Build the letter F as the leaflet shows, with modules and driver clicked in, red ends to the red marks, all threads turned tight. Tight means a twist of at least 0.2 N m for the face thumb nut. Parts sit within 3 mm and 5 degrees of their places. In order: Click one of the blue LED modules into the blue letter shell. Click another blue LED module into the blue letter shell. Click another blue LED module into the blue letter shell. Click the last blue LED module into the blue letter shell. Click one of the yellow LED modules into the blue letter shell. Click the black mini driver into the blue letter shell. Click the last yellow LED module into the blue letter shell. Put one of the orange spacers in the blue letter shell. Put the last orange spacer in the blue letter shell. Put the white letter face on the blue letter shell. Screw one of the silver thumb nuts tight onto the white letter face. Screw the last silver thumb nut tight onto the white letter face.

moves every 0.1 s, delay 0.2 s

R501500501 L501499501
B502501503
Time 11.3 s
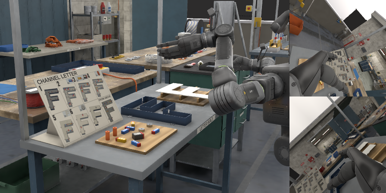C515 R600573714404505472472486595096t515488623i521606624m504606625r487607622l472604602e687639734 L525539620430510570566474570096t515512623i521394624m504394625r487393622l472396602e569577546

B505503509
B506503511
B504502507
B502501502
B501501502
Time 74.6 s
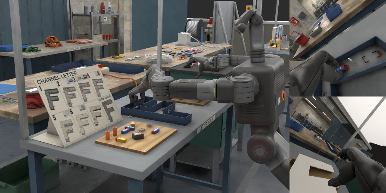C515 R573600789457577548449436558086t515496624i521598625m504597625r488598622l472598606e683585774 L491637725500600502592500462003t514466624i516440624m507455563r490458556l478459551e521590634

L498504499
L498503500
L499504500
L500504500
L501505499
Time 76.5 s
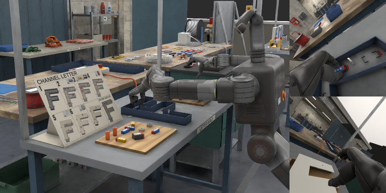C515 R573600790458577548449436558086t515496624i521598625m504597625r488598622l472598606e683585774 L491638725500600503592501462004t514466624i516440624m507455563r490458556l478459551e521591634

hold
L500499499
hold
hold
hold
Lt501491498i501507498r500499500
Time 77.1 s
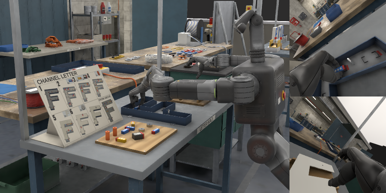C515 R573600789457577548449436558086t515496624i521598625m504597625r488598622l472598606e683585774 L491638725500600503592501462004t514466624i516440624m507455563r490458556l478459551e521591634

Lt500497499i500502499r500499500
L500499498t500501500i500499500r500501500
L499498498r500501500
L498497497
L499497497500500499500
hold
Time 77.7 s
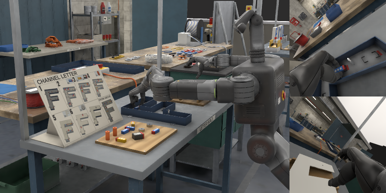C515 R573600790457577548449436558086t515496624i521598625m504597625r488598622l472598606e683585774 L491638725500600503592501462005t515468624i516440625m507455563r490458556l478459551e521590634

Li500499500
hold
Lt500499500i499496501m500501503r500500502l500501502
L500499499t501494499i500502500m499502511r500502509l501502508
L500498499t501489497i500508498m499501507r500501506l501502506
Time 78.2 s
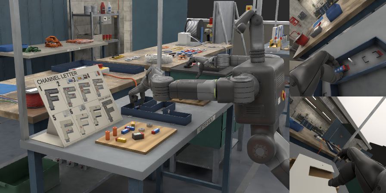C515 R573600789457577548449436558086t515496624i521598625m504597625r488598622l472598606e683585774 L491637725500600503592501461006t515468624i516440625m507455563r490458556l478459551e521590634

L499497499t501486496i501513496m500499500r499499500l501500500
Lm500500497r500500497
L501498499t501486496i502513496m500500497r500500497
Lm500500497r500499497l500499498
Li502513495m500500497r500499497l500499498
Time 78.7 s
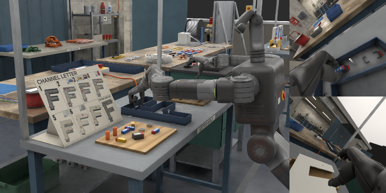C515 R573600790458577548449436558086t515496624i521598625m504597625r488598622l472598606e683585774 L491637725501600503592500462003t515466624i516440625m506456568r490459560l479460554e521590634

Lm500500497l500499498
Lm500500497r500499498l500499498
hold
hold
hold
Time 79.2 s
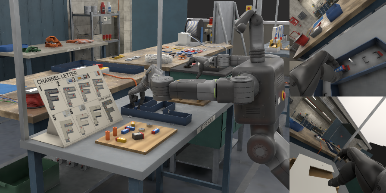C515 R573600789457577548449436558086t515496624i521598625m504597625r488598622l472598606e683585774 L491637725501600503592500462003t515466624i516440625m506456564r490458557l478458551e521590634

L500498499
L500497499
L500496499
hold
L501498498
hold
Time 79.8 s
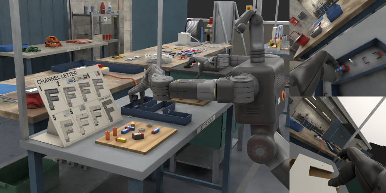C515 R573600790457577548449436558086t515496624i521598625m504597625r488598622l472598606e683585774 L491636725501600503592500462003t515466624i516440625m506456563r490458556l478458551e521590634

hold
hold
L501499500500502500500
L502499501500503500500
L502500500
L502501499500501500500
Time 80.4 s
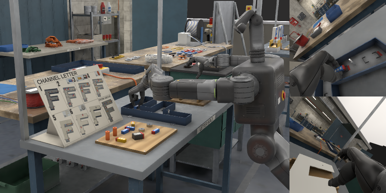C515 R573600789457577548449436558086t515496624i521598625m504597625r488598622l472598606e683585774 L491636725501600502591500460003t515466624i516440625m506456563r490458556l478458551e521590634

L501502498
L501502498
L500501498500497500500
L499500499500495500500
L500499500500499500500
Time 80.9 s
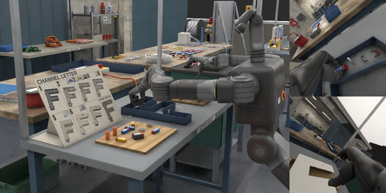C515 R573600789458577548449436558086t515496624i521598625m504597625r488598622l472598606e683585774 L492637725501600502592500460003t515466624i516440625m506456563r490458556l478458551e521590634

L500499500500504500500
L501500499500507500500
L502500498501506500500
L501499497501498500500
L500499497500492500500
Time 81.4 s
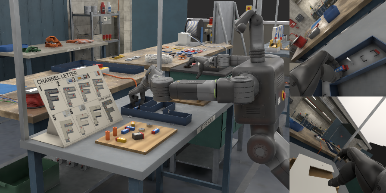C515 R573600789458577548449436558086t515496624i521598625m504597625r488598622l472598606e683585774 L492638725501600502590500456003t514466624i516440625m506456563r490458556l478458551e521591633

L499499499500498500500
L499499499500506501500
L499499500500502500500
L500499501500494500500
L502499500500498500500
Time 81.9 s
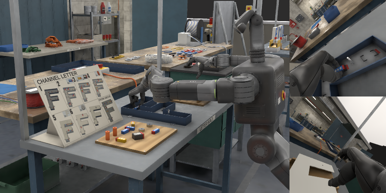C515 R573600789457577548449436557086t515496624i521598625m504597625r488598622l472598606e683585774 L491638725501600503590500457003t515466624i516440625m506456563r490458556l478458551e521591633

L502500499500506500500e498498496
L501500498500505500500
L500501498500498500500
hold
hold
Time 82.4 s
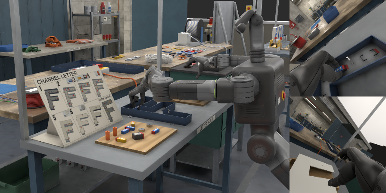C515 R573600789457577548449436557086t515496624i521598625m504597625r488598622l472598606e683585774 L492638725500600502590501457003t514466624i516440625m506456563r490458556l478458551e521591634

hold
L500505499t502483494i503517494m500499500
L500509499t503473488i505527487m500499501l500500501
L500513498t504466484i506532483
L500517498i506532483
L500519499t506466483i506531484m500500499l500500499
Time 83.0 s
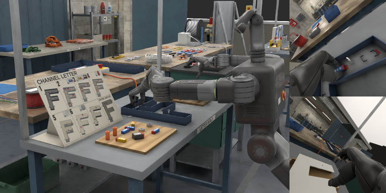C515 R573600789457576548449436557086t515496624i521598625m504597625r488598622l472598606e683585774 L492638725500600503591501458002t514465624i516441624m506455563r490458556l478458551e521591634

L500520499
L499521498
L499519498
L499513498
L499507498
L499501498
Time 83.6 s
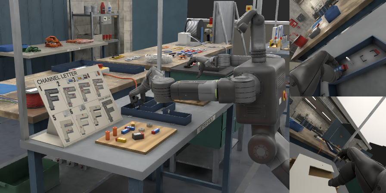C515 R574600789457576548450436557086t515496624i521598625m504597625r488598622l472598606e682585774 L492638725500600503591501458002t513464623i516440624m507455563r490458556l478458551e521592634

L500496498
L500495498
hold
hold
hold
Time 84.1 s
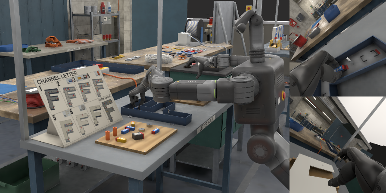C515 R573600790458577548449436558086t515496624i521598625m504597625r488598622l472598606e683585774 L492638725501600502591500458002t514464624i516440625m507455563r490458556l478458551e521591634

hold
L500498499t504472488i505526488
L500497499t504476490i504523490
L500496499t503479492i503520492
L501496499t503481493i501518493
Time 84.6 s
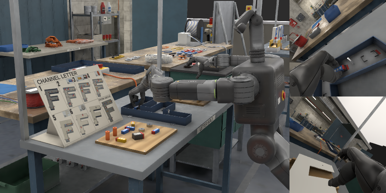C515 R573600790457577548449436557086t515496624i521598625m504597625r488598622l472598606e683585774 L492637725501600502591500459002t514464624i518440625m506455563r490458556l478458551e521591634

Lt504483494i501516494r499499500
Lt505484494i503515494
Lt504484495i502514495
Lt503485495
Lt502486495i502514495
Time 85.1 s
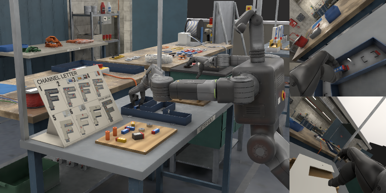C515 R573600790457577548449436558086t515496624i521598625m504597625r488598622l472598606e683585774 L492636725501600502591500459003t514465624i516440625m507455563r490457556l478458551e521591634

L500501498500499500500i502513496
L499503498500497500500t502486496
L499505498
L500504498t502487496
L500502498500498501500
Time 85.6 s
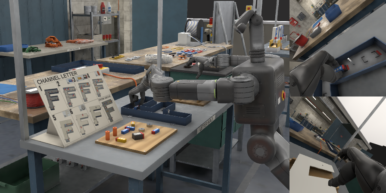C515 R573600789457577548449436558086t515496624i521598625m504597625r488598622l472598606e683585774 L491637725501600502592500461003t514465624i516439625m507455562r490457556l478458551e521591634

L499502498500495500500e502499504
Le501497504
L499500499500501500500
L500501499500505500500
L501501499500507500500
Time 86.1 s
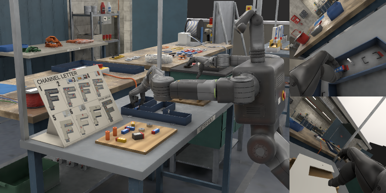C515 R573600790458577548449436558086t515496624i521598625m504597625r488598622l472598606e683585774 L491638725500600502594501465003t514466624i516441625m507455562r490457556l478458551e521591635

L501501498500503500500
L500501497500495500500
L500502497
L498502498500503500500
hold
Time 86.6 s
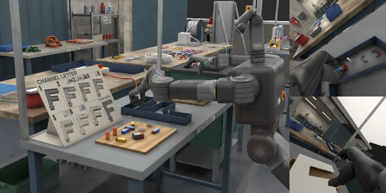C515 R573600790457577548449436558086t515496624i521598625m504597625r488598622l472598606e683585774 L492638725500600503593501463003t514466624i516440625m507455562r490457556l478458551e521591635

L499502499500497500500
L500502500
L501503499500502500500
L501503498500506500500
L500504498500501499500
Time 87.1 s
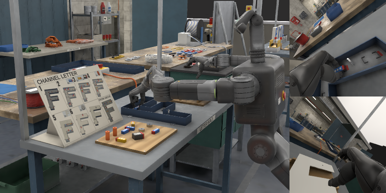C515 R573600789457577548449436557086t515496624i521598625m504597625r488598622l472598606e682585774 L492638725500600503592501461003t514466624i516441625m507455562r490457556l478458551e521591634

L500504498500497499500
hold
hold
L500504498499500500500
hold
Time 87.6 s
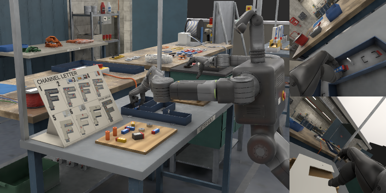C515 R573600789457577548449436558086t515496624i521598625m504597625r488598622l472598606e682585774 L491638725500600503592501462003t514466624i516441625m507455562r490457556l478458551e521592634

L500499499500500500500
hold
Lt501485495i502511496
hold
L501499499
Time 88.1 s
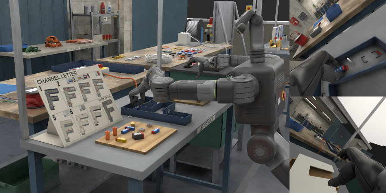C515 R573600789458577548449436558086t515496624i521598625m504597625r488598622l472598606e682585774 L491638725500600503592501462003t514466624i516441625m507455562r490457556l478458551e521591634

hold
L500499499
hold
hold
hold
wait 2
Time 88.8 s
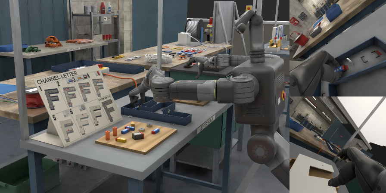C515 R573600789457577548449436557086t515496624i521598625m504597625r488598622l472598606e683585774 L492638725500600503592501462003t513466624i516440625m507455562r490457556l478458551e521591634

hold
Lt501492498i501506498
Lt500499500i500501500
Lt500501500i500499500
Lt500501500i500498500
Lt500501500
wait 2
Li499497500
Lt500502499
Li499496500
hold
Lt500504500
